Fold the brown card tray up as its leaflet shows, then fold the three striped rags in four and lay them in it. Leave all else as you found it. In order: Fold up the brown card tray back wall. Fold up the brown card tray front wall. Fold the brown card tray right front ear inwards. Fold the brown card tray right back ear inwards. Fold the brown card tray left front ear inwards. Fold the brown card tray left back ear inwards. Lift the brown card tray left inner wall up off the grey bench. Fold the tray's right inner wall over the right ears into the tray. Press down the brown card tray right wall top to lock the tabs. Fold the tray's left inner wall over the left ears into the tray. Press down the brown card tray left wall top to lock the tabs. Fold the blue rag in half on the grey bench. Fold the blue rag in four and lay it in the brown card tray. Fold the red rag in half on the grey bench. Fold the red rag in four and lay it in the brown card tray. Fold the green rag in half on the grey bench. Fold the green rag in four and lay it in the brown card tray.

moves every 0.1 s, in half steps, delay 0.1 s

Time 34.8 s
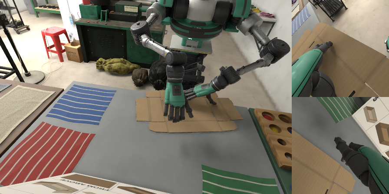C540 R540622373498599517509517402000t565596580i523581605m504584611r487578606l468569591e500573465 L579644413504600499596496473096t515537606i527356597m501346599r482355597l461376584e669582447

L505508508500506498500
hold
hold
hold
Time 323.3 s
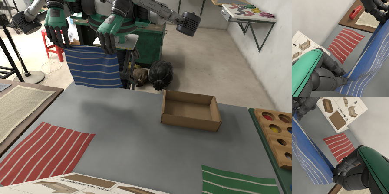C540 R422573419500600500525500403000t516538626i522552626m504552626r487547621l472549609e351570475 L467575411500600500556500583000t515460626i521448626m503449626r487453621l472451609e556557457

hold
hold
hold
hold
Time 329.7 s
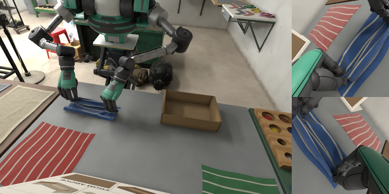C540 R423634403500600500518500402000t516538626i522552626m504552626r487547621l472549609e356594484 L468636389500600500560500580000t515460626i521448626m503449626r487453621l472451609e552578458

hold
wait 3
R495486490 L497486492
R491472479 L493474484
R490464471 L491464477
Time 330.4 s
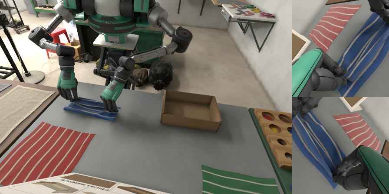C540 R423631401501600500518500402000t516538626i522552626m504552626r487547621l472549609e356593483 L467633388500600500560500580000t515460626i521448626m503449626r487453621l472451609e551577457

R490466471 L493466478
R490464473 L493464478e487484483
R490466473 L491466477
R490472471 L492472473
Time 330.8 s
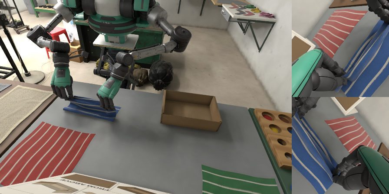C540 R421625395501600500518500402000t516538626i522552626m504552626r487547621l472549609e357590479 L466627383500600500559500580000t515460626i521448626m503449626r487453621l472451609e548574454

R490478467 L490480471
R490484465 L490484469
R490484465 L490484469
R490484465 L490484469
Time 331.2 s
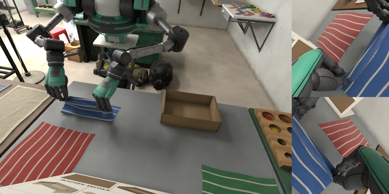C540 R419621388501600500518500402000t516538626i522552626m504552626r487547621l472549609e360587476 L464623377500600500559500580000t515460626i521448626m503449626r487453621l472451609e544574451

R488486465 L490486467
R488496465 L490496465
R487508461 L488506463
R487512459498500502500e517488485 L491514461
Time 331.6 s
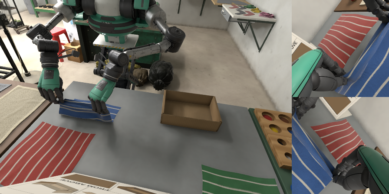C540 R417621381501600501518500402000t516538626i522552626m504552626r487547621l472549609e363585473 L462622370500600500560500580000t515460626i521448626m503449626r487453621l472451609e538574447

R488514463e517488485 L492516465
R497522488 L499522488
R505530514500500500500 L505530514
R508534529 L510532529
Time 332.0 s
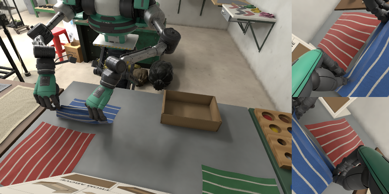C540 R416625377500600500518500402000t516538626i522552626m504552626r487547621l472549609e365585472 L461627367500600500560500580000t515460626i521448626m503449626r487453621l472451609e535575447

R510532531 L512530531
R510524531 L512524531
R510518531 L512518529
R510512531 L510512529
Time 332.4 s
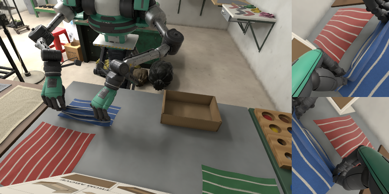C540 R418630383500600500518500402000t516538626i522552626m504552626r487547621l472549609e362589475 L463632373500600499560500580000t515460626i521448626m503449626r487453621l472451609e540577450

R510512533 L510512531
R508510533 L510510531e525496512
R510512531 L510510529
R507508518 L507506518
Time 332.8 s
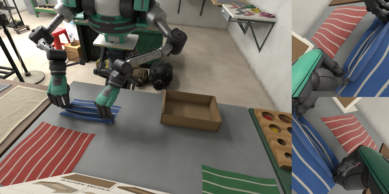C540 R420632389500600500518500402000t516538626i522552626m504552626r487547621l472549609e361591478 L465634378500600499560500580000t515460626i521448626m503449626r487453621l472451609e544578452

hold
hold
hold
R500502502500502500500 L502504502
R502506502500504500500 L504508504500498500500
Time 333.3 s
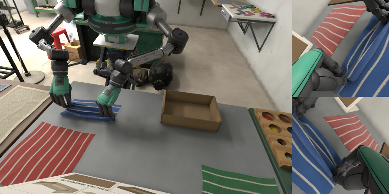C540 R420633390500600500517500402000t516538626i522552626m504552626r487547621l472549609e360592479 L465635380500600500560500580000t515460626i521448626m503449626r487453621l472451609e545577453

R502510504500504500500 L503510508500496500500
R502512504500504500500 L503510508500494500500
R500510504500506500500 L502510506
R502506502500506500500 L502508504502496500500
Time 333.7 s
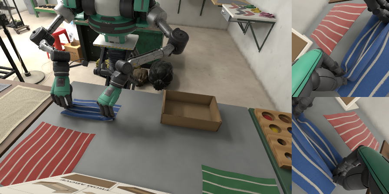C540 R421635391500600500514500401000t516538626i522552626m504553626r487547621l472549609e361593479 L466637381500600500557500582000t515460626i521448626m503449626r487453621l472451609e546578454

R502506502500506500500 L502508504
R502506502 L504508504500498500500
R502504502500502500500
hold
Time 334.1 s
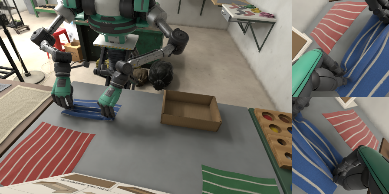C540 R421636391500600500511500401000t516538626i522552626m504552626r487547621l472549609e361594479 L466637382500600500556500583000t515460626i521448626m503449626r487453621l472451609e546579454

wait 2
R500504502t501516494i498492497m500497498r500504501l499503501 L502506502t501485495i499507498m501501499r500496501l499497501
R502504506500502500500t500499499i499508501m500511500r499515502l497514503 L504506506500498500500t500505500i501487502m500486501r499483503l496485503
Rt499480500i500524501m500526501r499532502l498527502 L505506508t500527500i500470501m500467501r499469502l498466501
R502502506502502500500t500472499i499530499m500529500r500530500l500529500 L506504506t501531500i500465500m500465500r500466500l501465499
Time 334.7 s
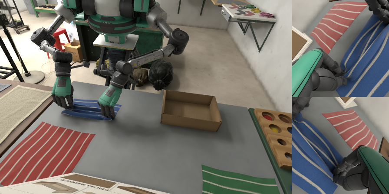C540 R421636392500600500510499401001t515538625i522553626m504554626r487551622l471553611e361594480 L466638382500600500555501583000t515460626i521446627m504446626r487448622l471447611e547579455

R500502506502502500500t500474499i499528498m500524499r501518499l502519498 L506506506t501534498i499469497r501477499l502478498
R502504504t500487499i499520496m501517497r501509498l502509498 L502506506502498498500t500520497i499476494m501489498r502489499l501487497
R502502504500502500500i500508499m501511498r501505499l502506498 L502504506t500515497i499485494r501493499l502494498
R502500506500502500500i500503499l501505499 L502502506t500510498i500497499
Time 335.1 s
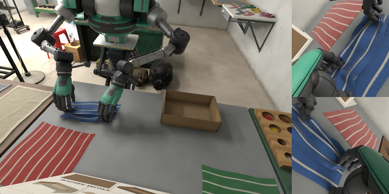C540 R421636393500600500509500400061t515511624i521587624m504586624r487581622l472581610e361595480 L467638384500600500554500584070t515495624i520408624m504412625r487415623l471411609e548579455

R502500506500502500500i500496501m500502500 L503502508t500506499i501504502r500496499
R502500506500502500500i500495501m500499501 L503502508t499500500i501507503
R502500504500502500500m500497501 L504500506500498500500t500495501
R502500504500502500500m500496501 L504500506
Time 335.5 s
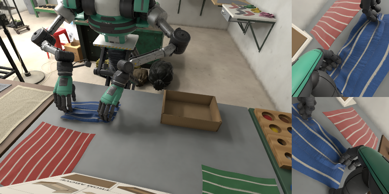C540 R422636394500600500507500400062t515510625i521585625m504590624r488584622l472586609e361595481 L468638385500600500554500584076t515501623i521409625m504410625r488410622l473408608e549579456

R502500506500502500500m500496501e498494500 L504500506500498500500t500496501i500503500r500502500l500502501
R502500506i500499501m500496501 L504502506t500493501i500505500m500502500r500507500l500507501
R502500506500502500500 L504502506t500492501i500506500m500503500
R502502506i500499500m499497500 L501502508t500495500r500506500
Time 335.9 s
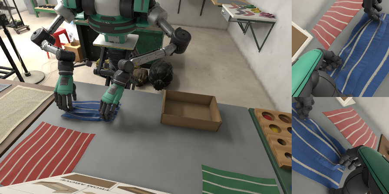C540 R422636395500600499506499400059t515510625i521584625m504586625r488584622l472586609e360594481 L469638386500600500553500585069t515496624i521412625m504410625r488412622l473411609e550578457

R502502506502502500500i500500499m499497500 L503502508500498500500m500502500l499502500
R502502504502502500500 L504502506m500502500r500503500l499502500
R502502506 L504502506i500502500m500503500r500503500l500503500
R502502506500502500500 L504502506i500503500r500503500l500503500
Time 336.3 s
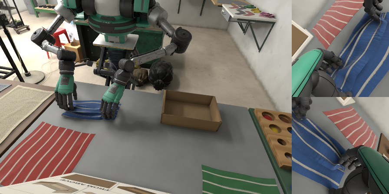C540 R422636396500600500505500400058t515510625i521583625m503583625r488584622l472586609e360595481 L469638388500600499552500585061t515490624i521415625m504414625r488419622l472417609e551578458

R502502506500504500500 L504502506502498500500
R504502506 L504502506t500499500m500502500r500502500l500502500
R504502506m501499500 L504502506500498500500
R502502506502502500500 L504502506
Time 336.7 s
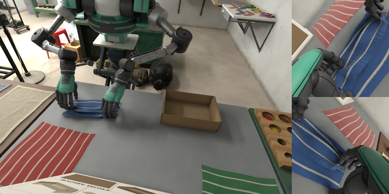C540 R423636397500600499503499400058t515510625i521583625m503583625r488584622l472586609e360595482 L470638389500600500551500586058t515490624i521417625m504416625r488422622l473420609e552578459

Li500502500r500501500l500501500
Lm500501500r500502500
L500502502i500502500l500501500
Ri500501501
Ll500501500
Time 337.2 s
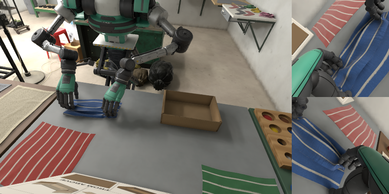C540 R423636398500600500502500400058t515510625i521583626m504583625r488584622l472586609e360595482 L470638390500600500551500586056t515489624i521418625m504417625r488424622l473421609e552578459

Rm500499501 Li500502500m500501500
hold
R500500500t500503500i500498500m500496501r500496500l500496500 L500500500t501496500i500504500m500502500
R500490500t500504500i500497500m500495500r500495500l500495500 L500494500t501486499i499509500m500504500
R500480500t500504500m500494500 L500486500t502476496i499514498m500507499r500501500l500501500
R500472498t500504499i500495499r500496500l500497500 L500478500t502472494i499516498m500509499r500503500l500503500
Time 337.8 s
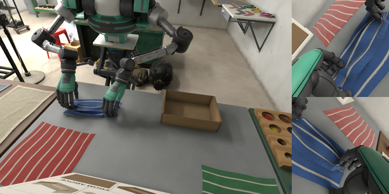C540 R423636398500600500502500400054t515512625i521581626m504581626r488581622l473582609e360595482 L470638390500600500551500586050t515485624i521421625m504419625r488424622l473422609e552578459

R498474498500498500500t500501499i500499499m500499499r500496500l500496500 L500480498500496500500t499506501i500497500m500502500l500502500
R494480494500496500500t500509499i500495499m500497499r500494500l500494500 L503488492500488500500t499517503i501491502m500497501r500497500l500497500
R489488489500494500500t500502500i500498500m500499499r499500500l500499500 L505496486500478500500
R489494489500494500500t500507500i500496500m500498500r500501500 L505500488500480500500
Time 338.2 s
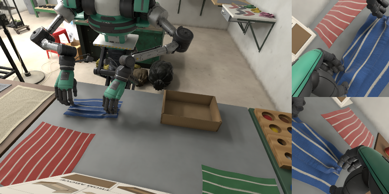C540 R422631398500600500503500400046t515516624i521578625m504577625r488576622l473577609e360593481 L470634389500600500548500588035t515476623i521427625m504424625r488426622l473423609e552577459

Rt500498500i500500501m500501500
Ri500501500l500501500
hold
Rt500498501 L500500502500500500500t500504500i500495500m500496500r500495500l500495500
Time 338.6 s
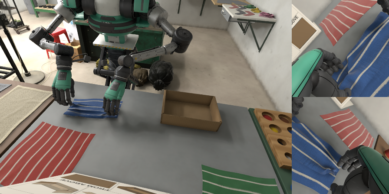C540 R421630396500600500506500400042t515519624i521576626m504576625r488576622l473578609e359593480 L471635387500600500540500592047t515484624i521423626m504422625r488422622l473420609e552578458

L502502502500498500500t500510500i500490500m500490500r500490500l500490500
L502504504t500515500i500485500m500485500r500485500l500489499
L504506504500498500500t500514500i500486500m500487500r500487500l500491498
L504506506500498500500l500493497
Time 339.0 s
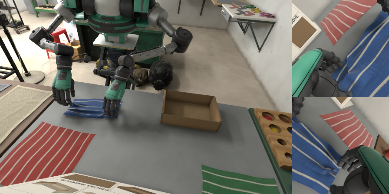C540 R421630396500600500506500400045t515517625i521577625m504577625r488576622l473578609e359593481 L471635388500600500539500592070t515496624i521411626m504410625r488410622l473409609e552578459

L504504506500496500500
L502504504
L502504504500498500500l499497499
L502504504500498500500
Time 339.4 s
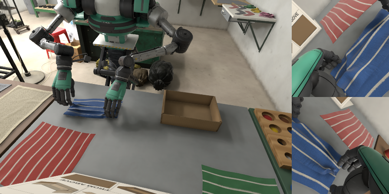C540 R421630396500600500506500400045t515517625i521577625m504577625r488576622l473578609e359593481 L472636389500600500538500593082t515502624i521405626m504405625r488405622l473407608e552579459

L502504506500496500500
L504506506
L504506504500498500500
L504506504500498500500
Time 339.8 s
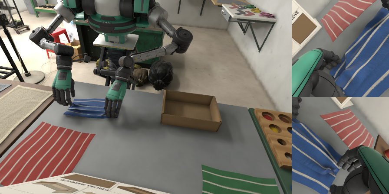C540 R421630396500600500506500400045t515517625i521577625m504577625r488576622l473578609e359593481 L472637390500600500536500593082t515502624i521405626m504405625r488405622l472403606e553579460

L502504504500496500500
L502504504
hold
hold
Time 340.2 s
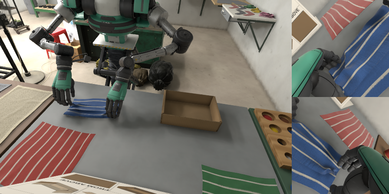C540 R421630396500600500506500400045t515517625i521577625m504577625r488576622l473578609e359593481 L473638391500600500534500594082t515502624i521404626m504405625r488405622l472403606e553579460

R506500494500504500500t500499499i500501500m500501500r500502500l500502500 L502492502
R511500487502508500500 L502484502
R515502483502510500500 L500478500
R513502483502510500500t500499500 L500478500
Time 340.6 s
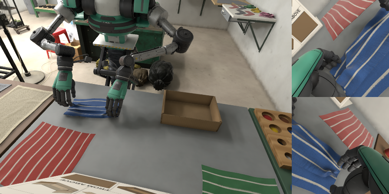C540 R423631394500600501502501400046t515516624i521577625m504577625r488578622l473580609e362593478 L473636391500600500534500594082t515502624i521404626m504405625r488405622l472403606e553579460

R513502483500510500500 L504480498500504500500
R513500483500510500500 L510482499500508500500
R515500485502510500500 L516486497500510500500
R515502485502510500500 L518488495500512500500
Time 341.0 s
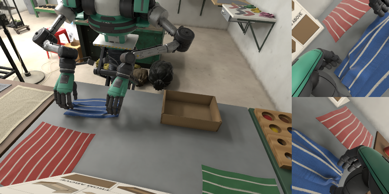C540 R425631391500600502496502400047t515515624i521577625m504578625r488578622l473580609e366593476 L474633391500600500537500593082t515502624i521404626m504405625r488405622l472403606e554577460

R513502483502510500500 L520488495500512500500
R511502483500510500500 L520488495500514500500
R509506489500506500500 L520488495500514500500
R504512496 L520490495500514500500
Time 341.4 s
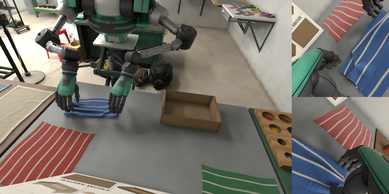C540 R428632388501600504488504401047t515515624i521577625m504578625r488578622l473580609e372592473 L479630389500600500547500588082t515502624i521404626m504405625r488405622l472403606e558574463

R500516500 L520490497500512500500
R498516502 L518490497500512500500
R498516502 L518488497500512500500
R500516500 L518488495500512500500
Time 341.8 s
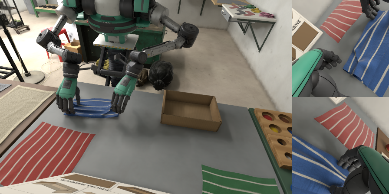C540 R428635388500600504488504401047t515515624i521577625m504578625r488578622l473580609e372594473 L483628389500600500554500584082t515502624i521404626m504405625r488405622l472403606e560572465

L512492497500508500500
hold
R500502502
hold
hold
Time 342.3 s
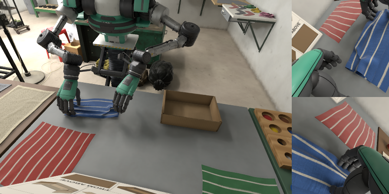C540 R428637388500600503488503401047t515515624i521578625m504578625r488578622l473580609e372594473 L484627388500600500557500582082t515502624i521404626m504405625r488405622l472403606e561572465

Ri501501501
Rm500500501
L500500502
hold
hold
Ri500501500m499500500
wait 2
R500502502t500495500i500507499m500506500r500505500l500505500
R500502504t500489500i500514499m500514499r500511500l500508500
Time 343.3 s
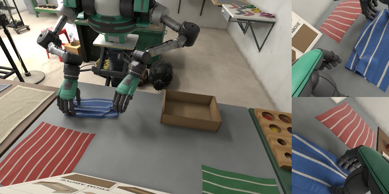C540 R428636388500600503489503401049t515515624i521579626m504578625r488579622l473581609e372594474 L484627388500600500557500582082t515502624i521404626m504405625r488405622l472403606e561572465

R500502506t500485500i500521498m500521499r500516500l500511499
R501502508t500487500i500521498m500521498r500513500l500509498
R502502506i500515498m500516499l500507498
R502502506i500502500l500505498
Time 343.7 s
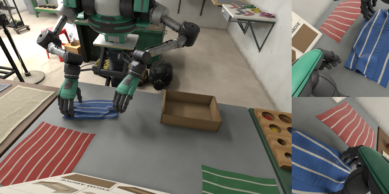C540 R428637389500600503488503401088t515499624i521602624m504602624r488595622l472594607e372595474 L484627388500600500557500582082t515502624i521404626m504405625r488405622l472403606e561572465

R500502506i500495501m500503500
R500502506i500492502m500499501
R500502506m500496501
R502502506i500496501m500494501
